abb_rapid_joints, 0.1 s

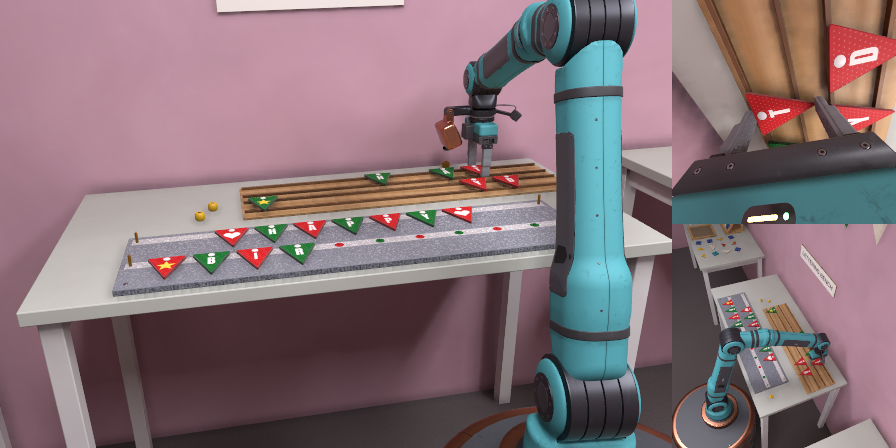R joints 20 11 101 0 68 -95, 704 -230 28, 0 0 -100, -97 25 0, 82. Camera -554 694 499, 86 -36 -38, -39 -92 -3
MoveAbsJ [19.7,10.7,101.1,0.2,68.3,-95.4], vmax, fine, tool0;
g_MoveTo 81.9;

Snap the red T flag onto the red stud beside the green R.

MoveAbsJ [19.5,10.1,100.3,0.2,69.8,-95.3], vmax, fine, tool0;
g_MoveTo 72.0;
